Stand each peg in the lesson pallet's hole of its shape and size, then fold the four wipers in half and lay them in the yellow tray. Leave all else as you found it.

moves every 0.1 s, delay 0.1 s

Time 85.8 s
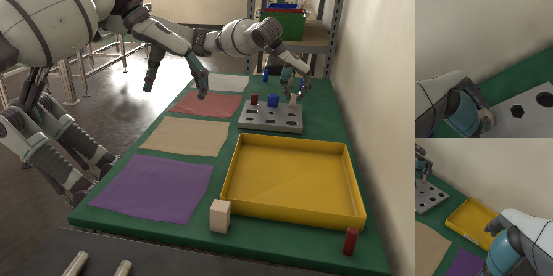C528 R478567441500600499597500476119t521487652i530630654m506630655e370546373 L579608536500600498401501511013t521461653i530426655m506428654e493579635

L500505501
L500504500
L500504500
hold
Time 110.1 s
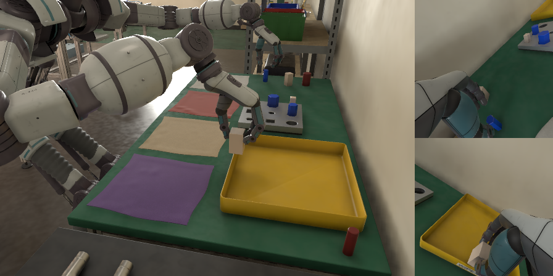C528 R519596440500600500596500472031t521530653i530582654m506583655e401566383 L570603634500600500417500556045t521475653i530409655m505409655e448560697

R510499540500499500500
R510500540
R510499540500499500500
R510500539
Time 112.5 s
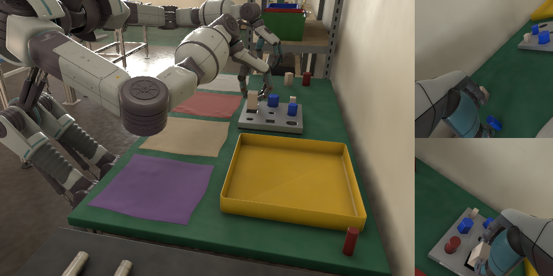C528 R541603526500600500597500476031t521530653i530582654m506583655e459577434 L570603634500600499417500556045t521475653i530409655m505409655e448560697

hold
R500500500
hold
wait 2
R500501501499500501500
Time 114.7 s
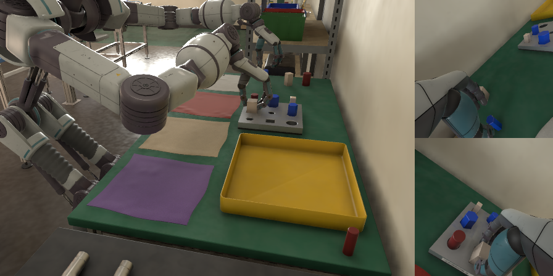C528 R541610526499600498597501475031t522530654i530582654m506582654e460575433 L570603634500600499417500556045t521475653i530409655m505409655e448560697

R500501500
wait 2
Rt500509498i500495499m500497499
Rt500503500i500498500m500499500
Rt500499500i500501500m500501500
hold
Rt500499500i500501500m500501500
Ri500501500m500501500
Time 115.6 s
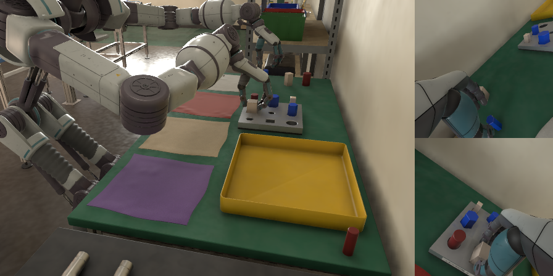C528 R541610526499600498597501475035t522528654i530584655m506584655e460575433 L570603634500600499417500556045t521475653i530409655m505409655e448560697

Rt500497500i500503500m500503500
Rt500494500i500507500m500507500
Rt500493500i500509500m500509500
Rt500496500
hold
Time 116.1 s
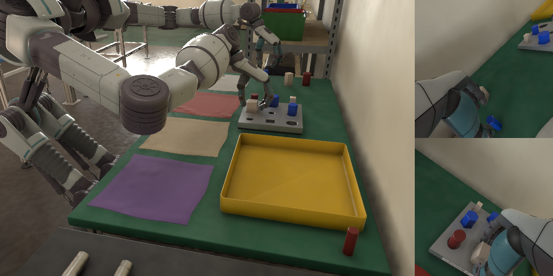C528 R541610526499600498597501475050t522522654i530592655m506592655e460575433 L570603634500600499417500556045t521475653i530409655m505409655e448560697

Rt499501500
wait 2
R500494500t500503500i500499500m500499500
R500488500t500506499i500497500m500498500
R500479500t500503500i500498500
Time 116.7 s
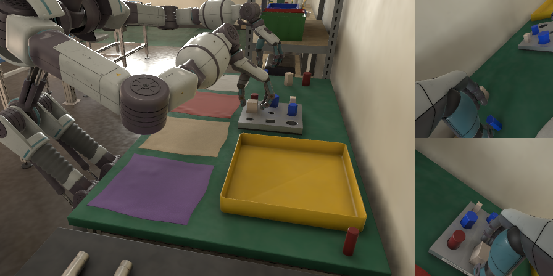C528 R541608526499600498597501475047t521525654i530592655m506593655e460574433 L570603634500600499417500556045t521475653i530409655m505409655e448560697

R500474497t500503500
R501470489500501500500t500499500i500499500m500498500
R502472478500503500500m500499500
R504480465500507500500e492491483
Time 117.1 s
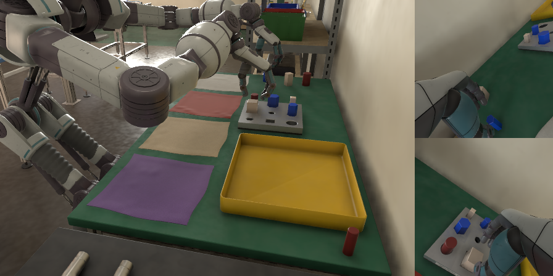C528 R541597522499600498596500474044t521526653i530591655m506590655e461567430 L570603634500600499417500556045t521475653i530409655m505409655e448560697

R504491455500510501500e487497479
R505499450500511500500e484500477
R505500449500511500500e483499476 Le500496500
R504501450500511500500e483499478
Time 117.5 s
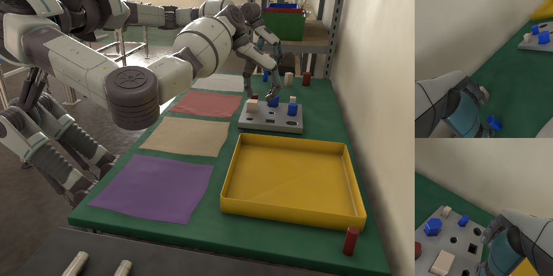C528 R543594502499600499591501460044t521526653i530590655m506590655e454567421 L570603634500600499417500556045t521475653i530409655m505409655e448559697

R504500450499511500500e483498479
R505501450499511500500
R505501451500511500500
R504501451500511500500
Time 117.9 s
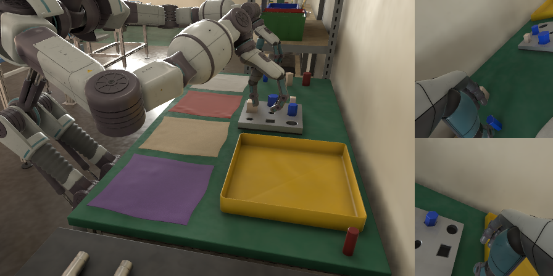C528 R545595481498600499584501445044t521526653i530590655m506590655e447566412 L570603634500600499417500556045t521475653i530409655m505409655e448559697

R504500450499511499500
R505500450499511499500
R504500450500512500500
R504500450500512500500
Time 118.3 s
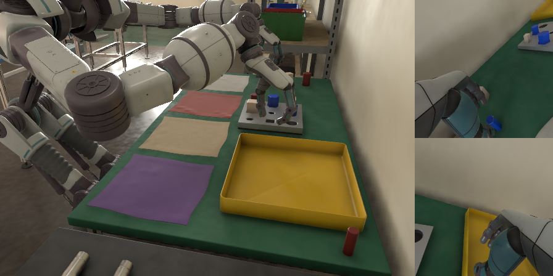C528 R546595460499600500574501432044t521526653i530590655m506590655e440564405 L570603634500600499417500556045t521475653i530409655m505409655e448559697

R504500450500511500500e487500489
R505501450499511500500
R505501451499511500500
R504501451499511499500
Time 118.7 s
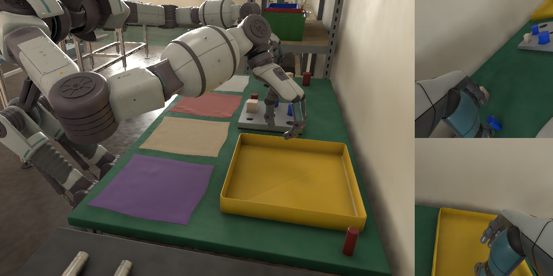C528 R548595439498600500562501421044t521526653i530590655m506590655e435564401 L570603634500600499417500556045t521475653i530409655m505409655e448559697

R504500450500511499500
R504500450500511499500
R504500450499511499500
R504501450499511500500
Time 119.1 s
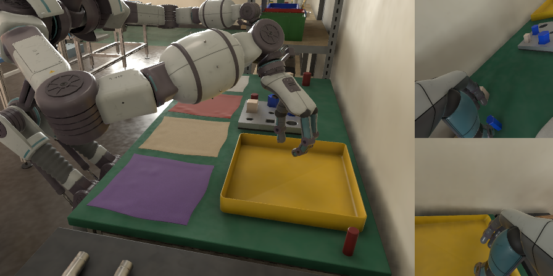C528 R550595418499600500548501412044t521526653i530590655m506590655e432562398 L570603634500600499417500556045t521475653i530409655m505409655e448559697

R505501450499511500500
R506501451500508499500
R507501451500505499500
R511501451
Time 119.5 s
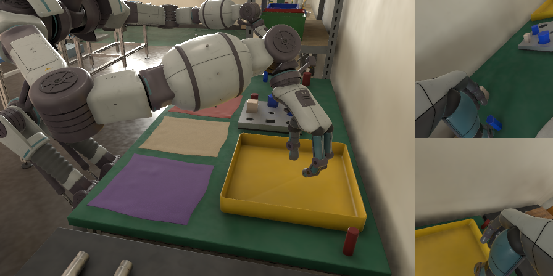C528 R552595398499600501537501407044t521526653i530590655m506590655e431560397 L570603634500600499417500556045t521475653i530409655m505409655e448559697

R515501453499501500500
R520502455
R522502456
R522503459
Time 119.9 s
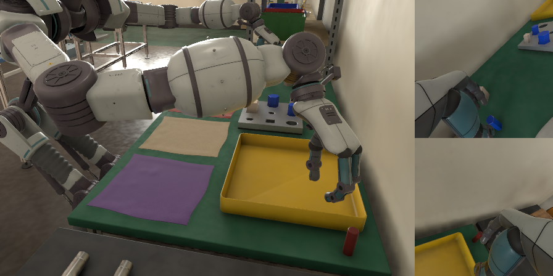C528 R560596378498600501537502407044t521526653i530590655m506590655e435556399 L570603634500600500417500556045t521475653i530409655m505409655e448559697

R520503462
R517508470
R513512478498500498500
R508514488
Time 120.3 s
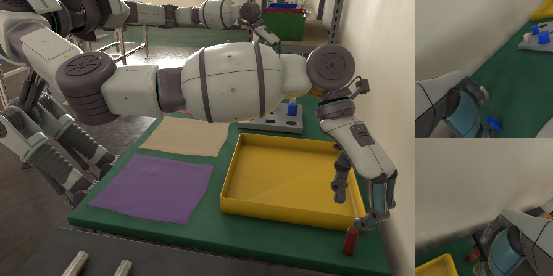C528 R567599365499600501536501407044t521526653i530590655m506590655e443554405 L570603634500600500417500556045t521475653i530409655m505409655e448559697

R503514496
R501509500
R500503501
hold
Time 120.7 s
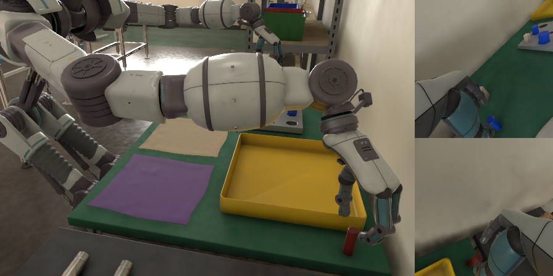C528 R567603363500600500536500407044t521526653i530590655m506590655e443556406 L570603634500600499417500556045t521475653i530409655m505409655e448559697

hold
R501510500
R501520500e501512503
R501526501
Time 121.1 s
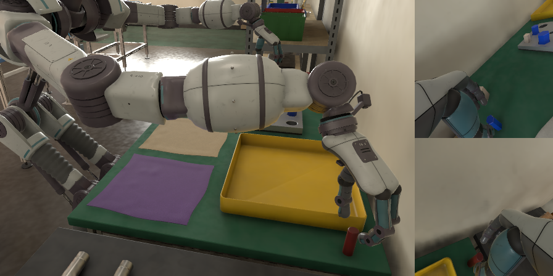C528 R567606364500600500537500407044t521526653i530590655m506590655e443558406 L570603634500600499417500556045t521475653i530409655m505409655e448559697

R501523501
R501513500
hold
hold
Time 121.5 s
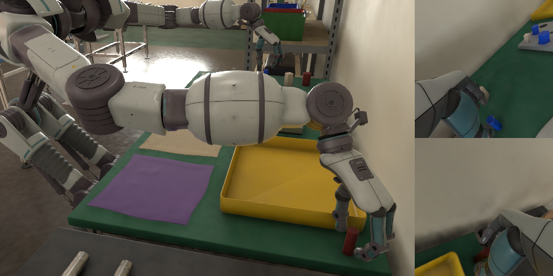C528 R568613364500600500537500407044t521526653i530590655m506590655e443561407 L570603634500600499417500556045t521475653i530409655m505409655e448559697

hold
Rt500502500i500498500m500498500
Rt500505500i500495500m500495500
Rt500505500i500495500m500495500
Rt500505500i500495500m500495500
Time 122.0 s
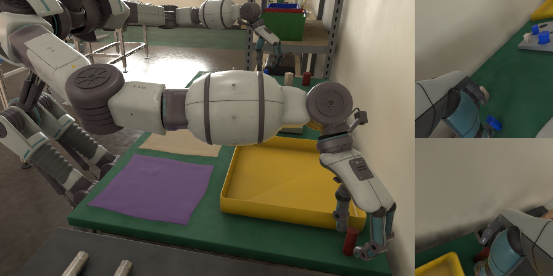C528 R568613364500600500537500407036t521530653i530586655m506586655e443561407 L570603634500600499417500556045t521475653i530409655m505409655e448559697

Rt500504500i500495500m500495500
Rt500504500i500495500m500495500
Rt500504500i500495500m500495500
Rt500504500i500495500m500495500
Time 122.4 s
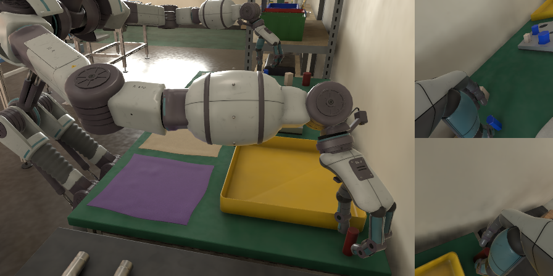C528 R568613364500600500537500407026t522534653i530580655m506581655e443561407 L570603634500600499417500556045t521475653i530409655m505409655e448559697

Rt500504500i500495500m500495500
Rt500505500i500494500m500494500
Rt500505500i500494500m500494500
Rt500505500i500494500m500494500
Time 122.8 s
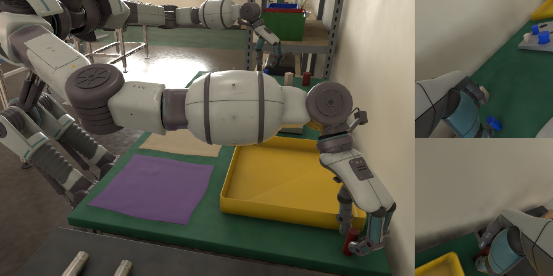C528 R568613364500600500537500407014t522539653i530574655m506574655e443561407 L570603634500600499417500556045t521475653i530409655m505409655e448559697

Rt499500500i500494500m500494500
Rt500503499i500498499m500499499
Rt500509497i500496498m500499498
Rt501515496i500495497m500499498
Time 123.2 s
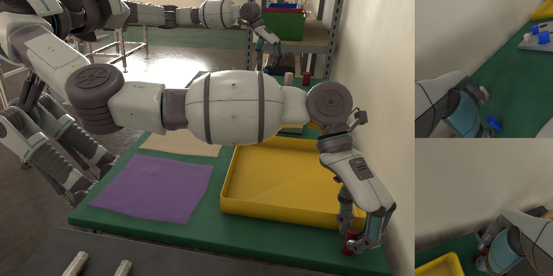C528 R568613364500600500537500407012t521539654i530571655m506572655e443561407 L570603634500600499417500556045t521475653i530409655m505409655e448559697

Ri499493497m500497498
Rm500496499
Rm501495498
Ri500493498
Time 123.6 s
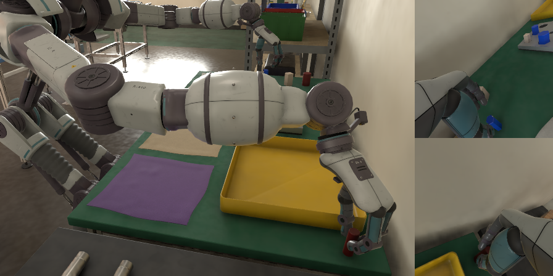C528 R568613364500600500537500407010t521541653i529571654m505572655e443561407 L570603634500600499417500556045t521475653i530409655m505409655e448559697

hold
hold
R500495500
R500490500
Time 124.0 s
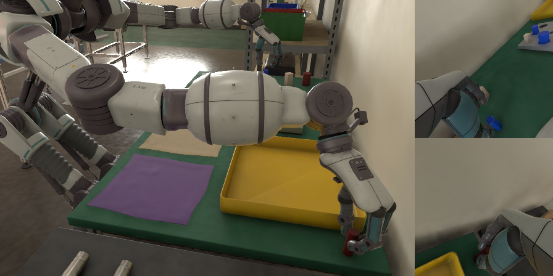C528 R568612364500600500537500407010t521541653i530571654m506572654e443561407 L570603634500600499417500556045t521475653i530409655m505409655e448559697

R500483500
R499478501
R499472502
R498469506
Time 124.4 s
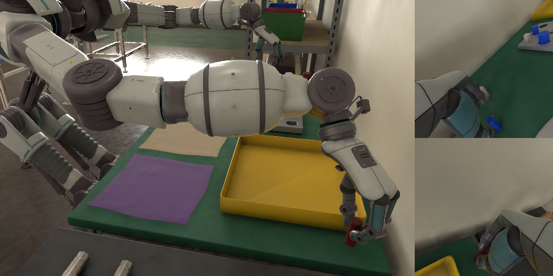C528 R568603364500600500537500407010t521541653i530571654m506572654e443557406 L570603634500600499417500556045t521475653i530409655m505409655e448559697

R494472516
R490479527
R487489534
R486496537501499501500
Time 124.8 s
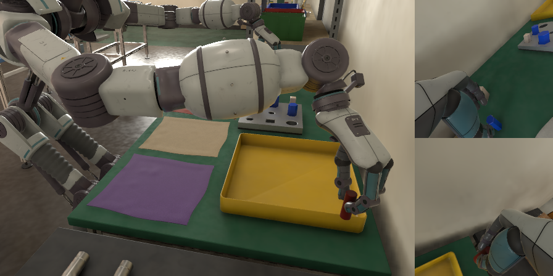C528 R564594374501600499536499407010t521541653i530571654m506572654e438555401 L570603634500600499417500556045t521475653i530409655m505409655e448559697

R485500538501495501500
R485501538501490501500e483510489
R485501539501487501500
R485500539501485501500
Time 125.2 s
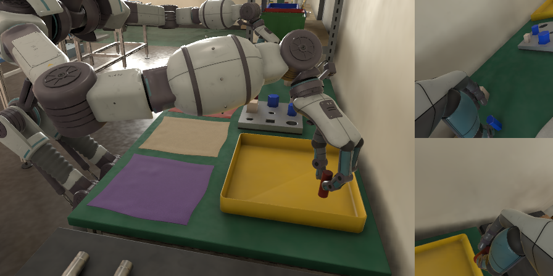C528 R558594390500600499547499412010t521541653i530571654m506572654e431559397 L570603634500600499417500556045t521475653i530409655m505409655e448559697

R485500539500485500500
R485500538500485500500t502511497
R486500539501485501500
R488500540501485501500
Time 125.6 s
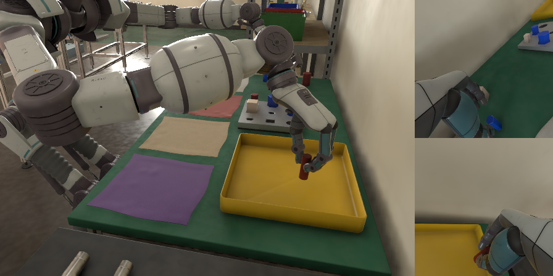C528 R552594406501600498565498424010t522541653i530571654m506572654e424560393 L570603634500600499417500556045t521475653i530409655m505409655e448559697

R492500540501485500500
R496500541501485500500
R500500542501485500500
R502501542501485501500
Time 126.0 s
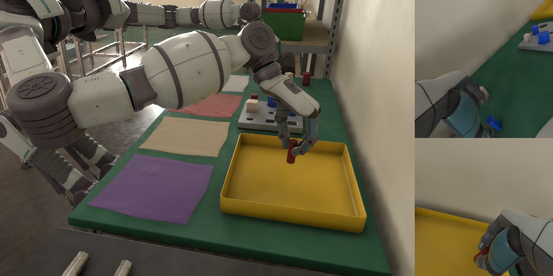C528 R550594423501600498580498440010t522541653i530571654m506572654e423561392 L570603634500600499417500556045t521475653i530409655m505409655e448559697

R503501541500485500500
R503501541500485500500
R502500541501485500500
R503500541501485500500
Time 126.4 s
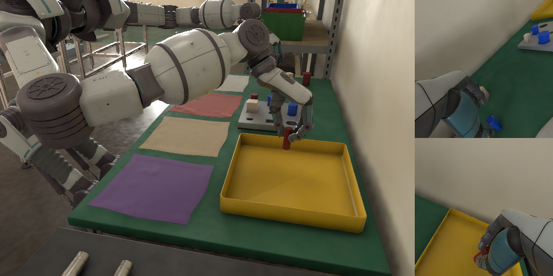C528 R551594440501600498591498458010t522541653i530571654m506572654e427562395 L570603634500600499417500556045t521475653i530409655m505409655e448559697

R503500540500485500500
R503500541500485500500
R502499541501486500500
R502500541501486499500
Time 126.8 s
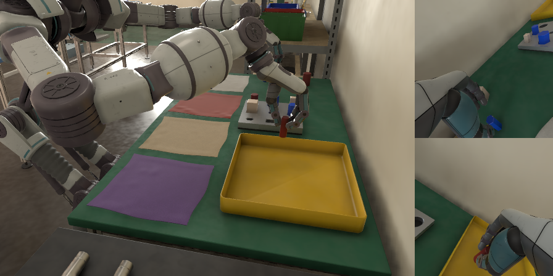C528 R552594457501600498598498479010t522541653i530571654m506572654e432563398 L570603634500600499417500556045t521475653i530409655m505409655e448559697

R502500540500485499500
R503500540500485500500
R503499541500485500500
R503500541501486500500
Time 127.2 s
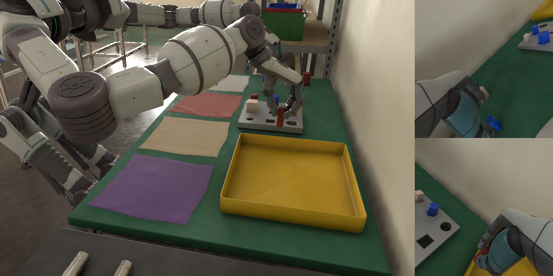C528 R553594474502600498600498500010t522541653i530571654m506572654e438564403 L570603634500600500417500556045t521475653i530409655m505409655e448559697

R502500541501486500500
R503500540500485499500
R502499541500485499500
R502499540500485500500
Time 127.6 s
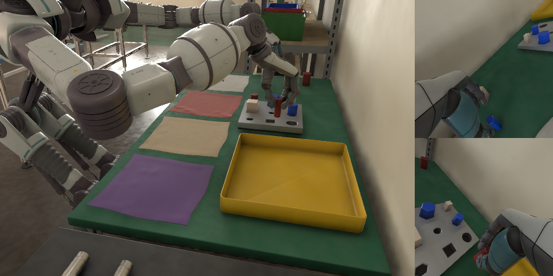C528 R554594491503600498598497522010t522541653i530571654m506572654e444564409 L570603634500600500417500556045t521475653i530409655m505409655e448559697

R503500540501486500500
R503500540501486500500
R503501541500485499500
R502501540500486499500
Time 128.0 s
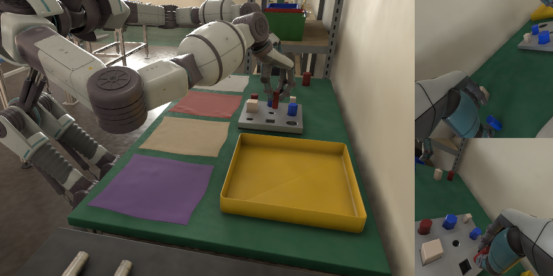C528 R555594508503600499591497542010t522541653i530571654m506572654e452565417 L570603634500600500417500556045t521475653i530409655m505409655e448559697

R502505537500490500500
R502509532500495500500
R502516521501498500500
R500520511
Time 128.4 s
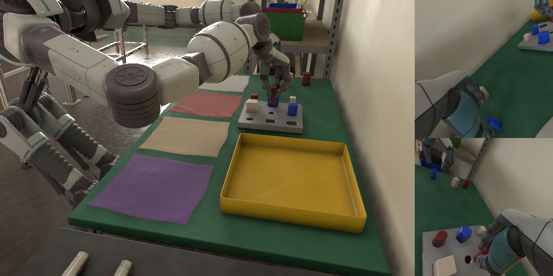C528 R556598522503600499586498551010t522541653i530571654m506572654e457566425 L570603634500600499417500556045t521475653i530409655m505409655e448559697

R500518503
R499513501
R500506500
R500503500
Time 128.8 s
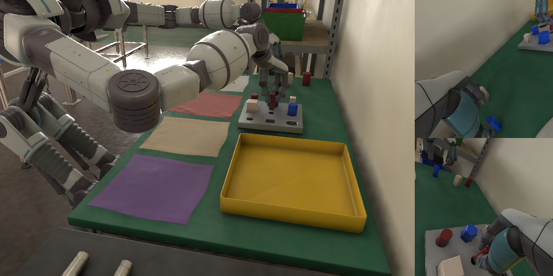C528 R556604522503600499586497551010t522541653i530571654m506572654e456569425 L570603634500600499417500556045t521475653i530409655m505409655e448559697

hold
hold
R501500499
R502501498501500500500
R501503499
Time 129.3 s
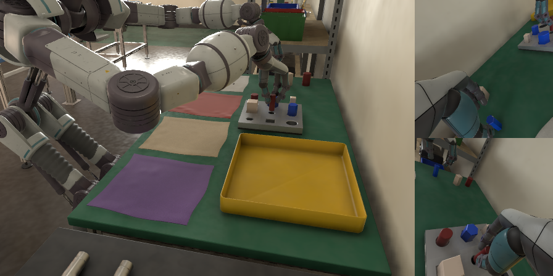C528 R557604522504600500586497551010t522541653i530571654m506572654e456570425 L570603634500600499417500556045t521475653i530409655m505409655e448559697

R500505499
R500506500
R500505500
R500504500
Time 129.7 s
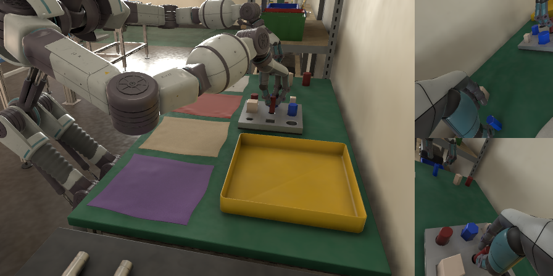C528 R557606522503600500586497551010t522541653i530571654m506572654e456571425 L570603634500600499417500556045t521475653i530409655m505409655e448559697

R500503500
R500504500
R500505500
R500506500
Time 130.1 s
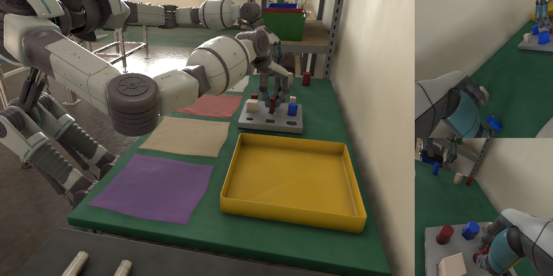C528 R557608522504600500586497551010t522541653i530571654m506572654e455572425 L570603634500600499417500556045t521475653i530409655m505409655e448559697

R500506500
R500506500
R500505500
R500504500
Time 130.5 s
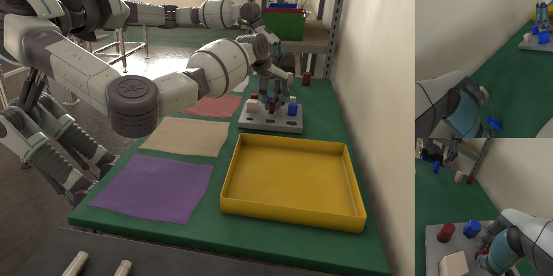C528 R557610522504600500586497551010t522541653i530571654m506572654e455573425 L570603634500600499417500556045t521475653i530409655m505409655e448559697

R500504500
hold
hold
hold
